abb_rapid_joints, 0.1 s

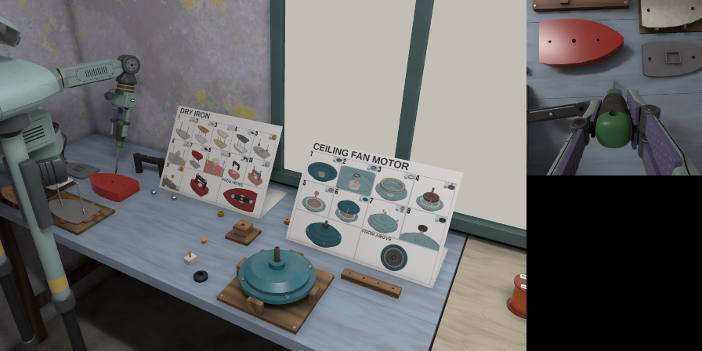R joints -63 109 91 84 65 110 160, 674 195 939, -34 1 -94, 5 100 0, 31. Torso joints 618. Base. Camera -387 -1060 1569, 76 45 -47, 51 -86 -2
MoveAbsJ [-63.4,108.5,90.5,84.3,64.8,110.3,160.5], vmax, fine, tool0;
g_MoveTo 30.7;
Set_torso [618.2];
Set_base [0.0,0.0,0.0];

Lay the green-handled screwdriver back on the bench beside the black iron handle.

MoveAbsJ [-62.8,107.7,90.3,83.6,67.1,107.4,160.8], vmax, fine, tool0;
g_MoveTo 27.9;
